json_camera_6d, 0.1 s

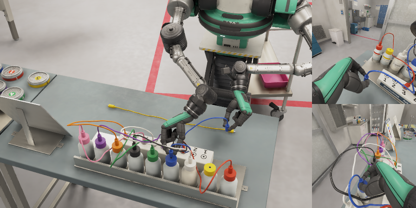R 52 156 1223, -6 100 -3, -98 -5 17, 1, tips 16 36 124, 17 59 125, 7 45 63, -10 43 56, -21 42 52. L 269 82 1360, -50 84 22, -58 -51 64, 3, tips 15 -33 124, 16 -58 126, 6 -45 65, -10 -42 58, -21 -41 52. Base. Camera 1072, -3 -77 -64
{"right": {"position": [0.052, 0.156, 1.223], "rotation": [-0.169, -0.036, -0.985, -0.984, -0.052, 0.171], "gripper": 0.001, "thumb": [0.016, 0.036, 0.124], "index": [0.017, 0.059, 0.125], "middle": [0.007, 0.045, 0.063], "ring": [-0.010, 0.043, 0.056], "little": [-0.021, 0.042, 0.052]}, "left": {"position": [0.269, 0.082, 1.360], "rotation": [-0.646, -0.195, -0.738, -0.577, -0.508, 0.639], "gripper": 0.003, "thumb": [0.015, -0.033, 0.124], "index": [0.016, -0.058, 0.126], "middle": [0.006, -0.045, 0.065], "ring": [-0.010, -0.042, 0.058], "little": [-0.021, -0.041, 0.052]}, "base": [0.000, 0.000, 0.000]}

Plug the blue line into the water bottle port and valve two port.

{"right": {"position": [0.052, 0.164, 1.230], "rotation": [-0.171, -0.030, -0.985, -0.984, -0.053, 0.172], "gripper": 0.000, "thumb": [0.018, 0.062, 0.112], "index": [0.020, 0.033, 0.112], "middle": [0.006, 0.045, 0.064], "ring": [-0.010, 0.043, 0.056], "little": [-0.021, 0.042, 0.051]}, "left": {"position": [0.269, 0.083, 1.360], "rotation": [-0.646, -0.195, -0.738, -0.577, -0.509, 0.639], "gripper": 0.000, "thumb": [0.016, -0.040, 0.122], "index": [0.017, -0.052, 0.123], "middle": [0.006, -0.045, 0.065], "ring": [-0.011, -0.042, 0.057], "little": [-0.021, -0.040, 0.053]}, "base": [0.000, 0.000, 0.000]}
